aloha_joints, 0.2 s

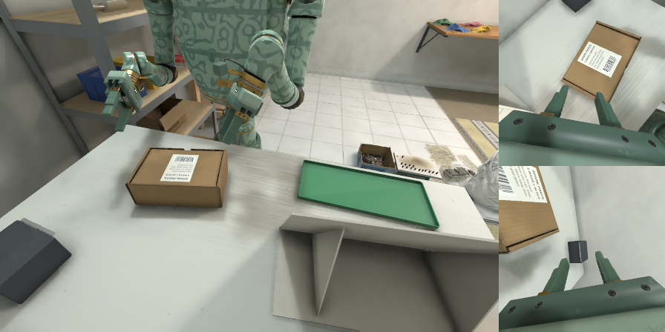R joints -5 11 -9 131 19 -56 -69, 475 -193 996, 92 18 -34, 34 7 94, 50. L joints 18 0 -13 123 67 -132 7, 451 98 981, 41 -38 -83, -86 -47 -21, 50. Torso joints 385. Base. Camera 903 255 1297, -73 -15 -66, -22 98 1
[0.322, 0.002, -0.232, 2.139, 1.176, -2.295, 0.121, 0.46, -0.096, 0.193, -0.154, 2.278, 0.335, -0.986, -1.213, 0.45, 0.385, 0.000, 0.000, 0.000]

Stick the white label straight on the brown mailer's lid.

done
